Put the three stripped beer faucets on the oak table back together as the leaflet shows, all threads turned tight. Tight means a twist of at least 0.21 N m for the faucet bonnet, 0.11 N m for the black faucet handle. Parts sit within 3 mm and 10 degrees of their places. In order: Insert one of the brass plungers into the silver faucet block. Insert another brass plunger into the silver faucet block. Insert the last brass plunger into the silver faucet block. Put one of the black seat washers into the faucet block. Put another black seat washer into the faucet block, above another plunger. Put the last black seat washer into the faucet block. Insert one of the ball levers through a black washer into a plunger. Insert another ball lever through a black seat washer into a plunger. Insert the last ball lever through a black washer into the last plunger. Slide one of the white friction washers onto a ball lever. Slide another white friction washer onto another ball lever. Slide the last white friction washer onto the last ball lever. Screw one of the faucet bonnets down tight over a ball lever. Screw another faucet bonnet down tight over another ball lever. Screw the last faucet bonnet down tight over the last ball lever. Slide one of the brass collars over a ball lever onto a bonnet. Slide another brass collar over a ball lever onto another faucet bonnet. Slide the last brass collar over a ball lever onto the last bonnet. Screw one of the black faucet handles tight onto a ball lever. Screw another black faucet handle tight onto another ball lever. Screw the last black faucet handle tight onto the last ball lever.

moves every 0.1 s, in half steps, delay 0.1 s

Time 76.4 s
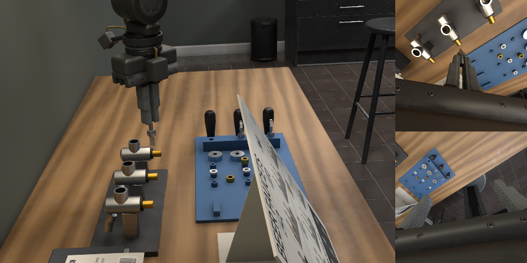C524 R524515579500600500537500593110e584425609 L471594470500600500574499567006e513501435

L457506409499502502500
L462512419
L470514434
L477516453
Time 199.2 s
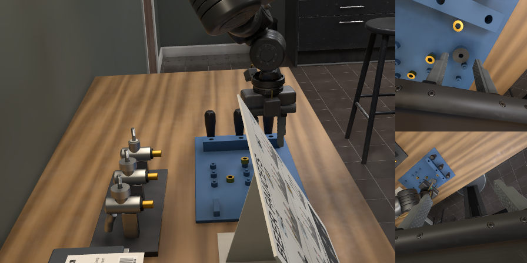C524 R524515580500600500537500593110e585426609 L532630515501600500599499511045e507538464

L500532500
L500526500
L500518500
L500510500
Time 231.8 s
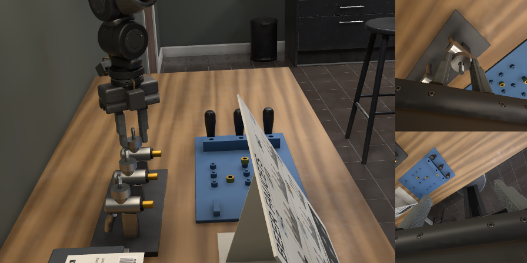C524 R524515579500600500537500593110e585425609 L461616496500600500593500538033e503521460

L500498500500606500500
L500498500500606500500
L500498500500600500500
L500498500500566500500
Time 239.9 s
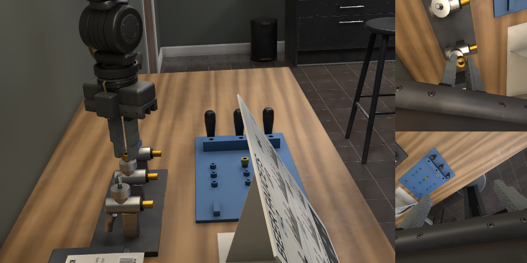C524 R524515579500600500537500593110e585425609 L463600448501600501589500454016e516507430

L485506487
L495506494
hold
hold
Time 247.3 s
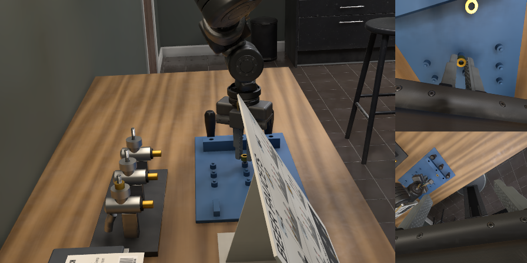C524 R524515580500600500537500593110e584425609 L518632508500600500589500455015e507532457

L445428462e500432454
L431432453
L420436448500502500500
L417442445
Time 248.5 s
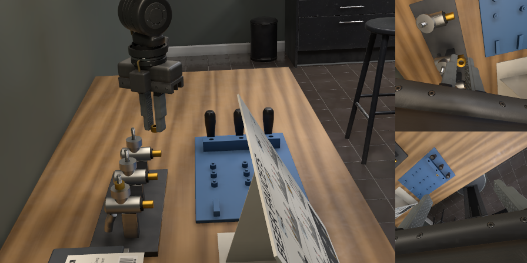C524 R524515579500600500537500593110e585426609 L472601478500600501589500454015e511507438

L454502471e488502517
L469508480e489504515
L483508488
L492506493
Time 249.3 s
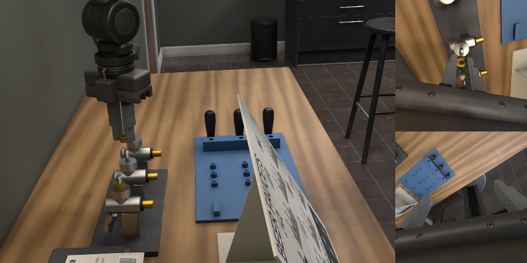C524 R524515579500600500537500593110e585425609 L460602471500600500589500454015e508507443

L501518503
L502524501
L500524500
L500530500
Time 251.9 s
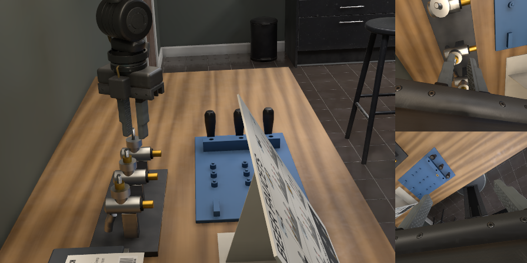C524 R524515579500600500537500593110e585425609 L467601476499600500590501457023e510508440

L588518575501480498500
L586524575501480498500
L588530573501482498500
L586532573500480500500
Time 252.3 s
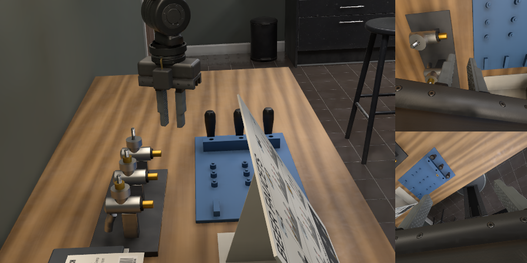C524 R524515580500600500537500593110e585425609 L486605493500600500596500471023e508512443

L586536573500480500500
L584538572501480498500
L584542572501482498500e480540565
L583544570500482500500e482544572
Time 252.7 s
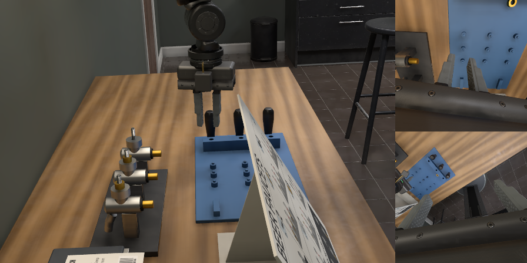C524 R524515579500600500537500593110e585425609 L501611505500600499598500483023e505518451

L578548566500482500500e486548573
L573550560500484500500
L563548553501486498500
L551544543503490499500
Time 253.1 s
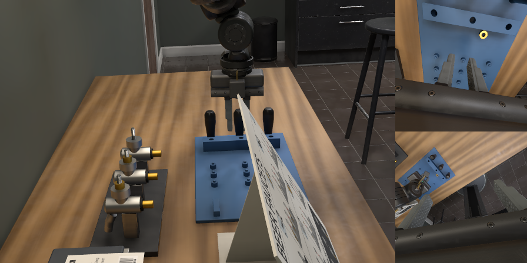C524 R524515580500600500537500593110e585425609 L517621519500600499600500495023e502527466

L537538530502492501500
L527532521
L515520513500498500500
L506512506
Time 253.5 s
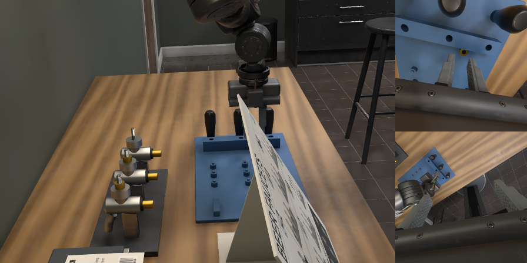C524 R524515580500600500537500593110e585425609 L526629526500600500600500501023e503536475

hold
L500502500
hold
hold
hold
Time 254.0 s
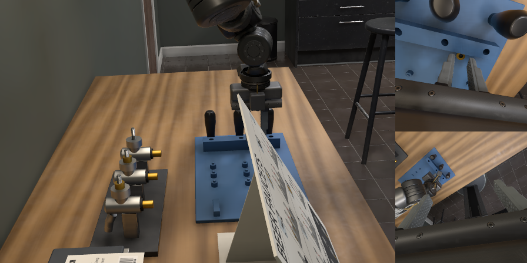C524 R524515580500600500537500593110e585425609 L526631527500600500600500501023e504537476

L500506500
L500514500
L501522498
L501526498
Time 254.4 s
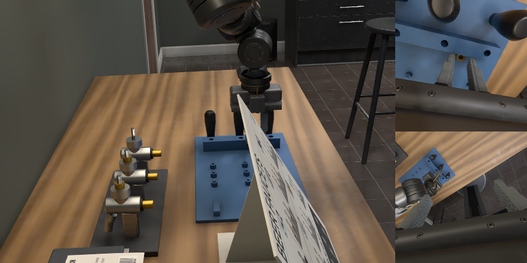C524 R524515580500600500537500593110e585425609 L526632527500600500600500501023e504538476

L500522500
L500514500
hold
L500502500
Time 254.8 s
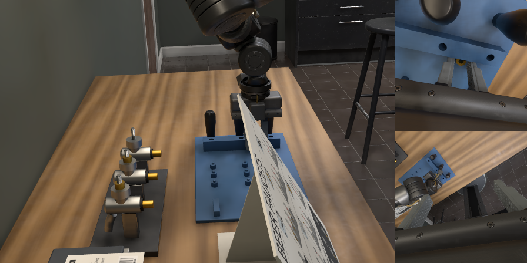C524 R524515580500600500537500593110e585425609 L526636527500600500600500501023e505541476

hold
L500500500500500500489
hold
hold
hold
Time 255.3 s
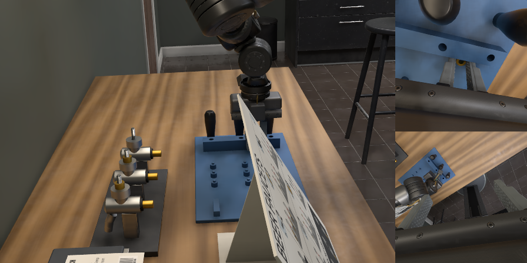C524 R524515580500600500537500593110e585425609 L526637527500600500600500501017e505541475

L500500500500500500493
hold
hold
L502500501500500500504
hold
hold
L500500500
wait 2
L500488500
L498474499
L485452493
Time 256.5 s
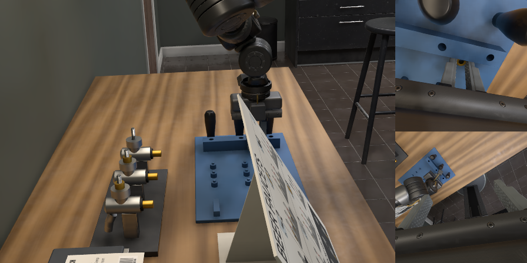C524 R524515580500600500537500593110e585425609 L526636527500600500600500501016e505541475

L471436487e483444482
L448428478
L432430468
L420436462
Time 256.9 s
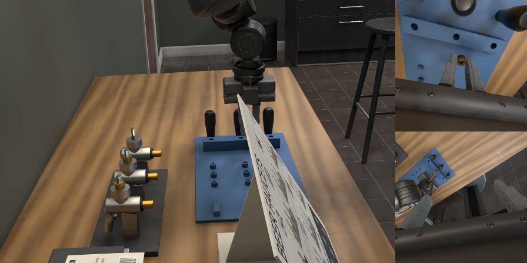C524 R524515580500600500537500593110e584425609 L521624524500600500600500501016e502531472

L416442459
L411446458e498432460
L409450457e499430462
L408454459
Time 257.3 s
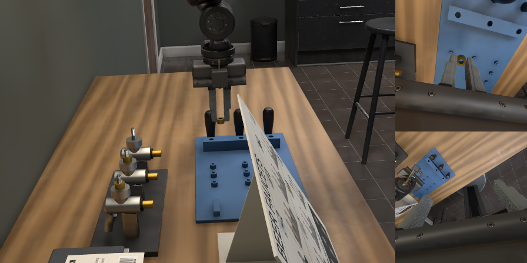C524 R524515579500600500537500593110e584425609 L504612516500600500600500501016e502518461

L408456459
L405460456
L405466456
L409474457
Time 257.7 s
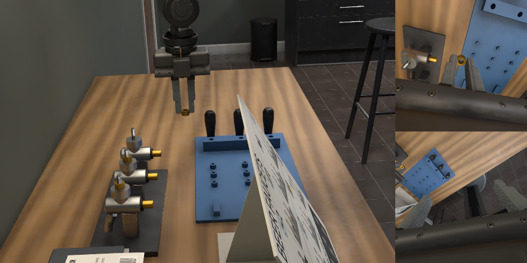C524 R524515580500600500537500593110e585426609 L485603507501600500600499501016e503509455

L416482461
L428490467
L441496473
L458502481
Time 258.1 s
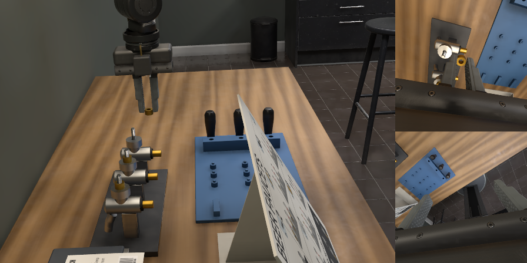C524 R524515579500600500537500593110e585426609 L468599499501600500600499501016e502506456

L471506485499500502500
L486508491
L494506498
L499504502
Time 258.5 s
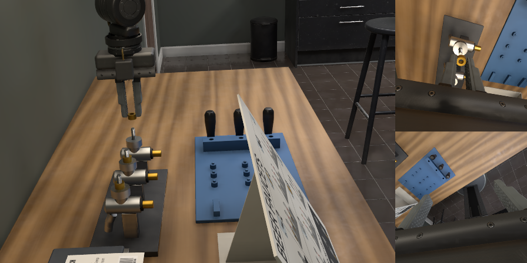C524 R524515580500600500537500593110e585426609 L461600496500600500600500501016e502507458

hold
hold
hold
L501510498
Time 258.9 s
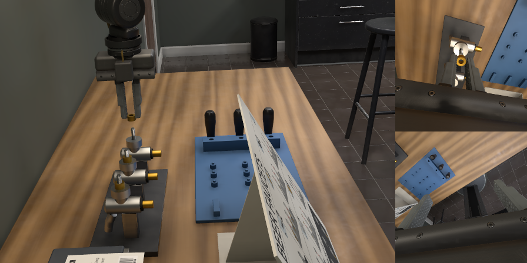C524 R524515580500600500537500593110e585426609 L461601496500600500600500501016e502507458

L503518499e496504505
L502524501
L499522502
L500530500
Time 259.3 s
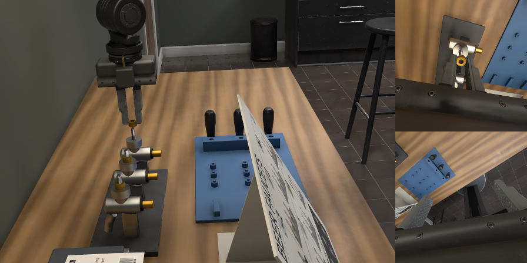C524 R524515579500600500537500593110e585425609 L461604496500600500600500501016e501508459

L500532500
L502530501
L499518502
L500510500
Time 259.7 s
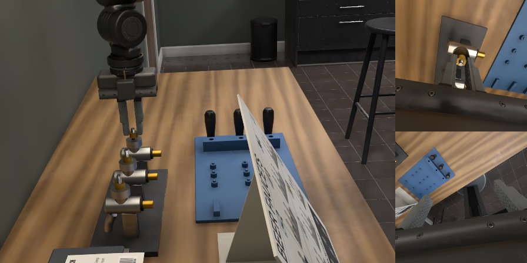C524 R524515580500600500537500593110e585425609 L461610496500600500600500501016e501512460

hold
hold
L502498501
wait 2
L500500500500500500510
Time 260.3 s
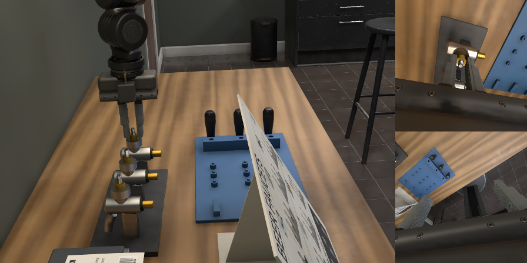C524 R524515580500600500537500593110e585425609 L461611496500600500600500501016e501513460

hold
hold
hold
hold
hold
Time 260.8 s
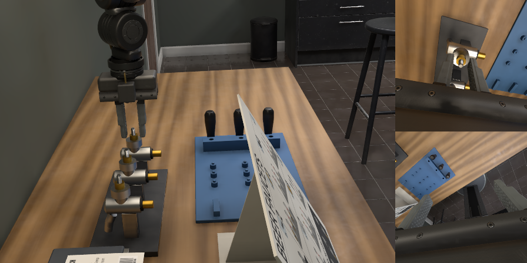C524 R524515580500600500537500593110e585425609 L461611496500600500600500501026e501513460

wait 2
L500486500
L501472503
L506456508500498500500
L516452517500492500516
L530456537500484500500
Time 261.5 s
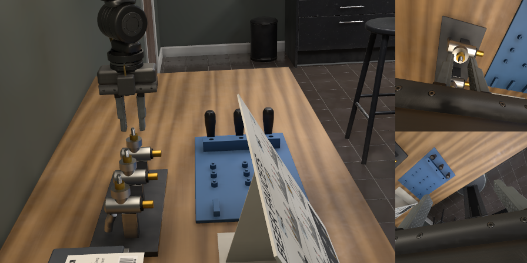C524 R524515580500600500537500593110e585425609 L461606497500600500600500501026e501510459

L546470554500478500500
L556482570500472500500e494492519
L564492578500466500500e490488532
L568500584501464498500e486494546
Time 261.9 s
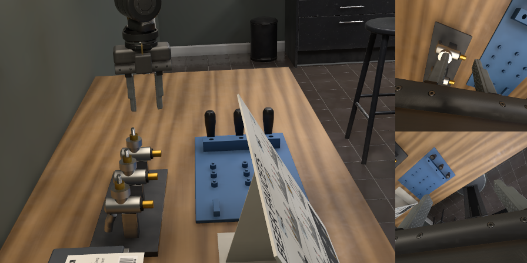C524 R524515579500600500537500593110e584425609 L470600506499600500599501516042e501507460

L569508586501462498500e485508554
L571516587501460498500e488520559
L572524585500460500500e489518570
L567530581500464500500e491512575
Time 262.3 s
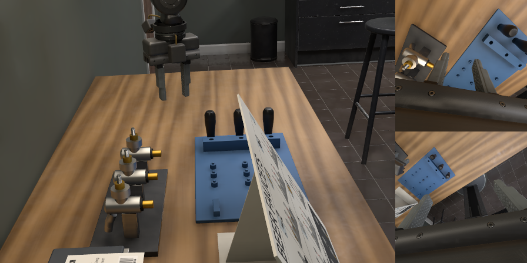C524 R524515580500600500537500593110e585426609 L483601523500600500591500541042e498508470

Re501502498 L561536573500468500500e495522570
L552536562501472498500e498532560
L544534554503478499500e501536551
L530528537502486501500e503526539
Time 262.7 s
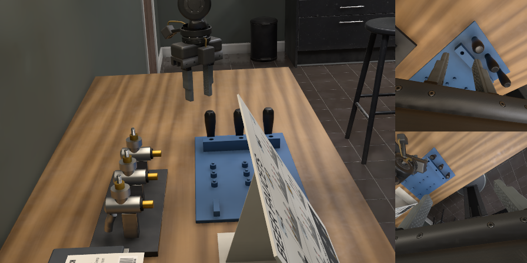C524 R524516580500600500537500593110e584425609 L496608539500600499579501561042e497513484

L522526524500490500500
L511518512
L505510506
L501504503
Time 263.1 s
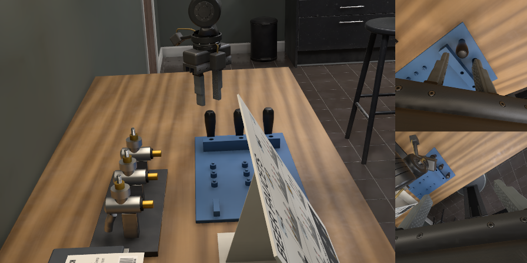C524 R524515580500600500537500593110e585425609 L501613544500600500574500567042e498517491

hold
L500500500
hold
hold
L500508500
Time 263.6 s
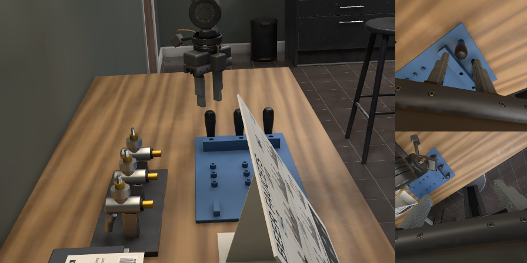C524 R524515580500600500537500593110e585425609 L501614545500600500574500567042e498518491

L500518500
L500528500
L500532500
L500532500
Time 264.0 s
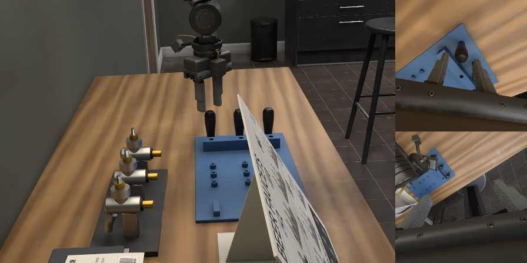C524 R524515580500600500537500593110e585425609 L501618545500600500574500567042e498520491

L500530500
L500530500
L500528500
L500528500
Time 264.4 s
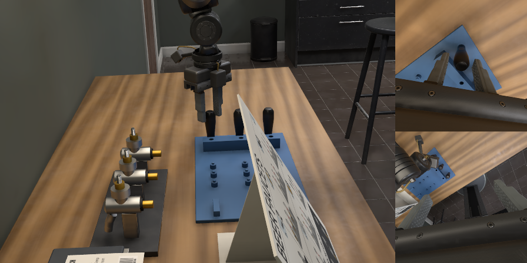C524 R524515580500600500537500593110e585425609 L501624545500600500574500567042e499524492

L500528500
L500524500
L502518501
L500508500
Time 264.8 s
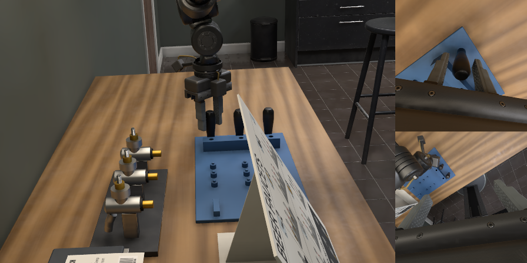C524 R524515580500600500537500593110e585425609 L501629545500600500574500567042e500528493

hold
hold
L500500500500500500460
L500500500500500500460
L500500500500500500462
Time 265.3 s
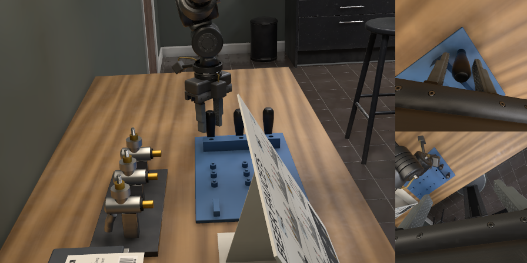C524 R524515580500600500537500593110e585425609 L501630545500600500574500567038e500529493

hold
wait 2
L502486501
L501470498
L494450486500496500500e490462478
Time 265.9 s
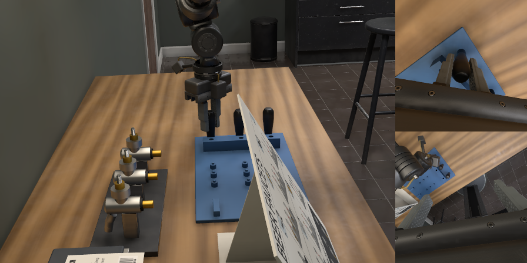C524 R524515580500600500537500593110e585425609 L501629545500600500574500567026e500529493

L487440467500492500500e488450458
L477434440500482500500
L467438417500470500500
L461444402501462498500
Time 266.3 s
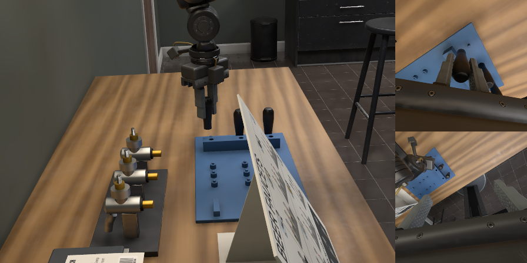C524 R524516580500600500537500593110e585425609 L498618538500600500570500572026e498520485

L459452397501460498500
L459456397500460500500
L458458399500460500500e522468408
L457462397498458499500e524466417
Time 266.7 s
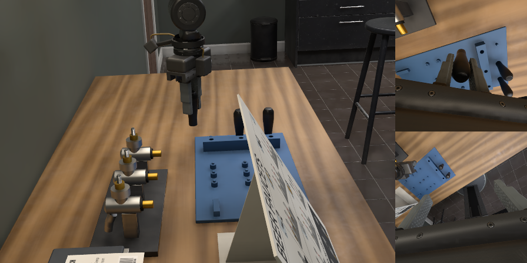C524 R524515579500600500537500593110e585425609 L490607518500600501548499588026e500513464

L455464394498458499500
L458468393500458500500
L456468392500458500500
L458472393500460500500
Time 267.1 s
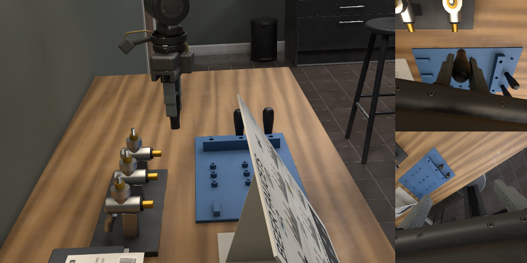C524 R524515580500600500537500593110e585426609 L481600497500600500520500598026e506508447

L456474392497460501500e533480447
L455476394497460501500
L455478394500460500500
L459484397500464500500
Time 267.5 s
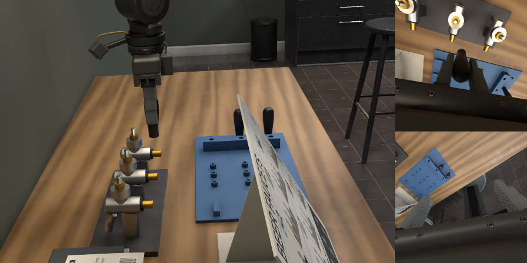C524 R524515579500600500537500593110e585425609 L472595475500600500491500600026e513504435

L459490397499466502500
L463498411497474501500
L470504428498480499500
L478508449498486499500
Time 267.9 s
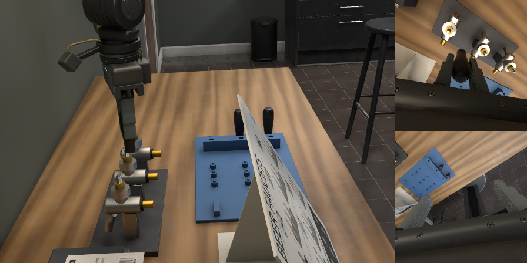C524 R524515579500600500537500593110e585425609 L463593452500600500467500594026e516505431

L485510466499492502500
L493508481
L499506491
hold
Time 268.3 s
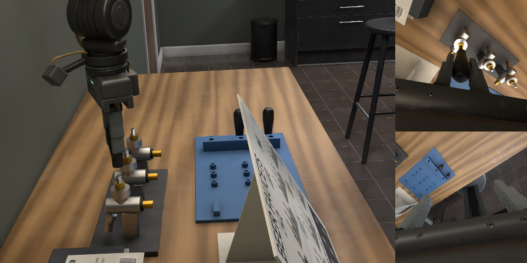C524 R524515580500600500537500593110e585425609 L460594446500600500462500592026e516505431

hold
hold
hold
hold
L499508502
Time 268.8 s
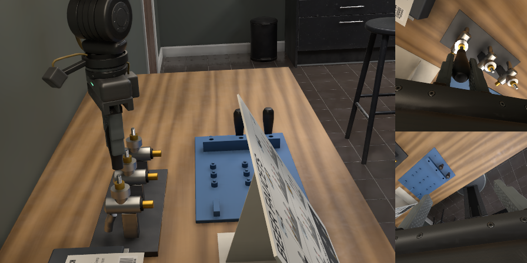C524 R524515580500600500537500593110e585425609 L460595446499600500462500592026e516506431

L499518502
L499522502
L500522500e494504505
L500518500
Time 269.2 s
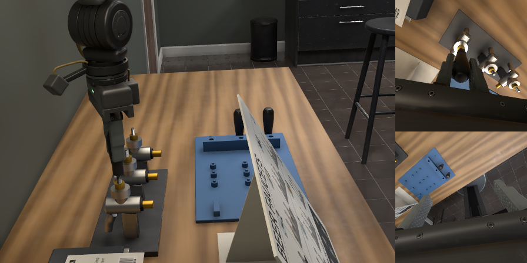C524 R524515579500600500537500593110e585425609 L460598446500600500462500593026e515507432

L499514502
L502506501
hold
hold
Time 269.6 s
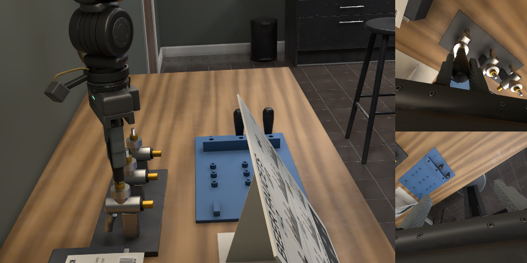C524 R524515580500600500537500593110e585425609 L460601446500600500462500593026e515508432

L501502503500544500500
L501502503500588500500
L501502503500612500500
L502502501500614500500e495484503
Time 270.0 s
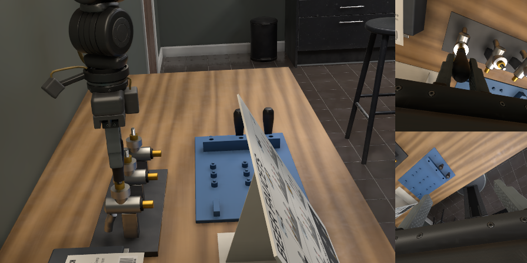C524 R524515579500600500537500593110e585425609 L460601446500600500499500600026e515507433

L502502501500616500500
L502502501500616500500
L502502501500616500500
L500502500500614500500
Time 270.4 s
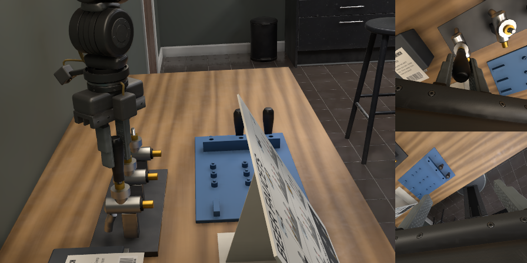C524 R524515580500600500537500593110e584425609 L460601446499600500571500570026e514504433

L500502500500614500500
L500502500500614500500e499500502
L500502500500614500500
L500502500500614500500e500504500
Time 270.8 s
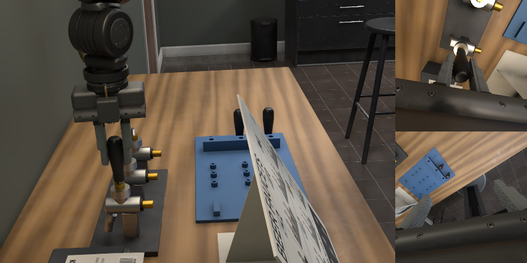C524 R524516580500600500537500593110e584425609 L460601446500600500600500497026e514503434

L500502500500614500500
L500502500500614500500e498506499
L500502500500614500500
L500500500500614500500e499504497
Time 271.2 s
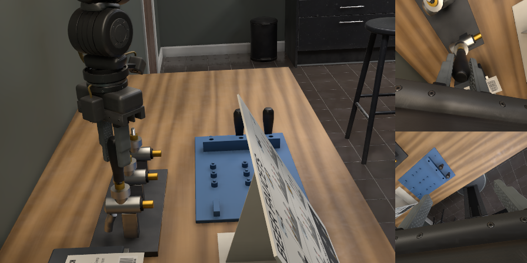C524 R524515580500600500537500593110e585425609 L460601446500600500568500427026e513503434

L500500500499614502500
L500500500500616500500e500502500
L500500500500614500500
L500500500500614500500e498502499
